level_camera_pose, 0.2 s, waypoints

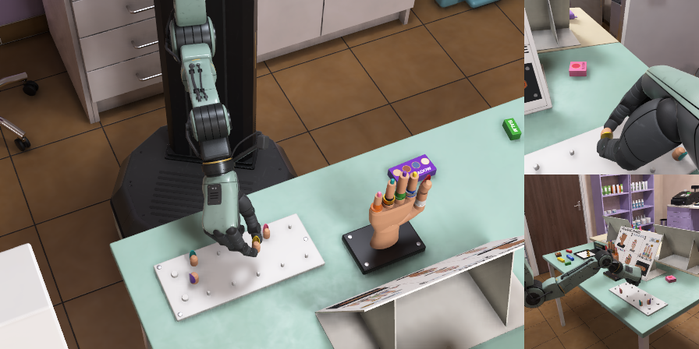R 4 1479 956, 48 87 -16, -32 0 -95, 3, tips 20 40 148, 22 71 149, 8 53 76, -13 51 67. Base. Camera 1562, 1 79 61, 100 -1 0
R501870489548587484468500405003t500500500i500500500m500500500r500500500 B500500500

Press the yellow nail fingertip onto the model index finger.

R505864490548587485470500405000t501511497i502490497
